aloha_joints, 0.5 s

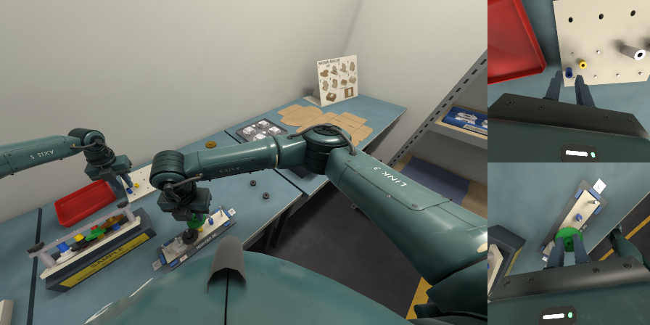R joints 80 -5 -93 93 -104 89 -75, 343 115 112, 8 -1 -100, -11 -99 0, 18. L joints 87 55 -109 73 -85 69 -146, 516 411 59, 0 0 -100, 29 -96 0, 26. Torso joints 432. Base. Camera 111 -6 543, 71 -5 -70, -7 -100 0
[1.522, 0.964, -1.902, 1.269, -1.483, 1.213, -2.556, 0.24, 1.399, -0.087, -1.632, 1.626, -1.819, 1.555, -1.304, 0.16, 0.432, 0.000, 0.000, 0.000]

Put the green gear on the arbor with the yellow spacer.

[1.523, 0.964, -1.902, 1.270, -1.483, 1.213, -2.556, 0.24, 1.379, -0.088, -1.654, 1.616, -1.840, 1.536, -1.281, 0.00, 0.432, 0.000, 0.000, 0.000]
